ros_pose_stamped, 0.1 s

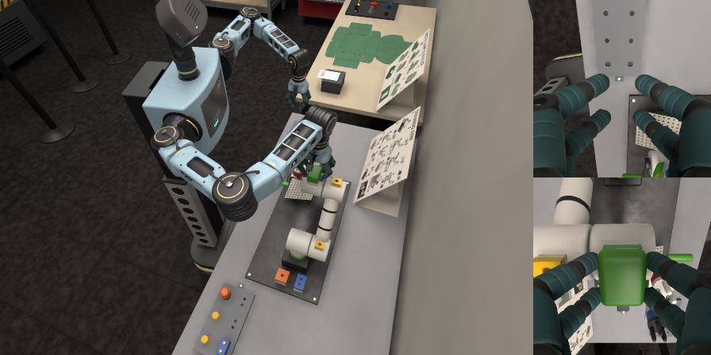R 470 -130 1129, 0 0 -100, -99 16 0, 35, tips 18 -25 130, 19 26 130, -19 26 131, -19 -26 131. L 349 330 1015, 1 0 -100, 99 -16 0, 21, tips 18 19 131, 19 -18 131, -19 -18 131, -19 18 131. Base. Camera 486 -735 1896, -17 58 -80, 98 21 -6
right_pose: {position: {x: 0.4698, y: -0.1298, z: 1.1286}, orientation: {x: -0.648, y: 0.762, z: -0.001, w: 0.002}}
right_gripper: {position: 0.0352}
right_thumb: {thumb_x: 0.0185, thumb_y: -0.0255, thumb_z: 0.1303}
right_index: {index_x: 0.0186, index_y: 0.0259, index_z: 0.1302}
right_middle: {middle_x: -0.0186, middle_y: 0.0258, middle_z: 0.1305}
right_ring: {ring_x: -0.0186, ring_y: -0.0257, ring_z: 0.1306}
left_pose: {position: {x: 0.3490, y: 0.3301, z: 1.0146}, orientation: {x: 0.763, y: 0.646, z: 0.003, w: 0.000}}
left_gripper: {position: 0.0207}
left_thumb: {thumb_x: 0.0182, thumb_y: 0.0185, thumb_z: 0.1310}
left_index: {index_x: 0.0186, index_y: -0.0184, index_z: 0.1308}
left_middle: {middle_x: -0.0186, middle_y: -0.0183, middle_z: 0.1309}
left_ring: {ring_x: -0.0186, ring_y: 0.0183, ring_z: 0.1310}
base: {forward: 0.0000, left: 0.0000, turn_left: 0.000}

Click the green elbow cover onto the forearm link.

right_pose: {position: {x: 0.4696, y: -0.1294, z: 1.1198}, orientation: {x: -0.647, y: 0.762, z: 0.000, w: -0.001}}
right_gripper: {position: 0.0202}
right_thumb: {thumb_x: 0.0185, thumb_y: -0.0026, thumb_z: 0.1221}
right_index: {index_x: 0.0186, index_y: -0.0095, index_z: 0.1131}
right_middle: {middle_x: -0.0186, middle_y: -0.0096, middle_z: 0.1142}
right_ring: {ring_x: -0.0186, ring_y: 0.0098, ring_z: 0.1143}
left_pose: {position: {x: 0.3494, y: 0.3303, z: 1.0143}, orientation: {x: 0.763, y: 0.646, z: 0.003, w: 0.000}}
left_thumb: {thumb_x: 0.0182, thumb_y: 0.0185, thumb_z: 0.1311}
left_index: {index_x: 0.0186, index_y: -0.0188, index_z: 0.1308}
left_middle: {middle_x: -0.0186, middle_y: -0.0179, middle_z: 0.1309}
left_ring: {ring_x: -0.0186, ring_y: 0.0176, ring_z: 0.1313}
